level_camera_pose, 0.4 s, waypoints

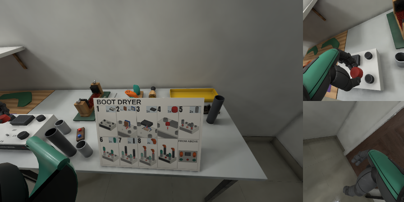R 525 303 71, -1 100 0, 88 1 47, 68, tips 15 5 124, 23 88 126, 6 88 125, -10 40 66, -21 39 60. L -648 327 328, 1 100 0, 38 0 -92, 25, tips 15 -26 124, 24 -66 125, 6 -67 125, -10 -43 56, -22 -42 51. Base. Head 27 33. Camera 538, -4 64 76, 100 6 0
R631576268499600500588501547068t500500500i500500500m500500500r500500500l500500500 L338582332501600500538500408025t500500500i500500500m500500500r500500500l500500500 B500500500 E500500

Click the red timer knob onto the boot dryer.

L318597332500600501539501408011t503477493i498511497m500512495r499499500l501501500
